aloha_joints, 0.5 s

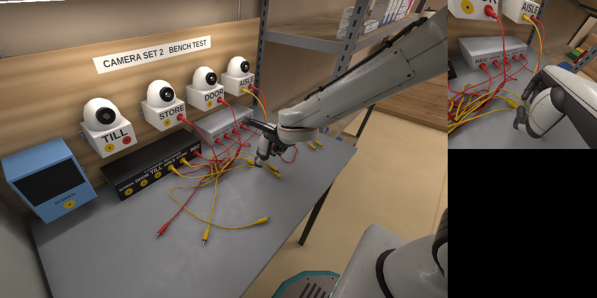R joints 2 3 137 -81 29 122, 555 -88 844, 23 13 -96, 49 -87 0, 6, tips 24 47 155, 25 87 157, 9 62 106, -14 57 94, -30 55 85. Torso joints 438. Base. Camera 240 401 1344, 55 -55 -63, -71 -71 0
[0.042, 0.053, 2.390, -1.419, 0.498, 2.130, 0.05, 0.024, 0.047, 0.155, 0.025, 0.087, 0.157, 0.009, 0.062, 0.106, -0.014, 0.057, 0.094, -0.030, 0.055, 0.085, 0.438, 0.000, 0.000, 0.000]

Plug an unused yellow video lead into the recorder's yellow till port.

[0.034, 0.068, 2.383, -1.438, 0.483, 2.151, 0.05, 0.024, 0.047, 0.155, 0.025, 0.087, 0.157, 0.009, 0.062, 0.106, -0.014, 0.057, 0.094, -0.030, 0.055, 0.084, 0.438, 0.000, 0.000, 0.000]
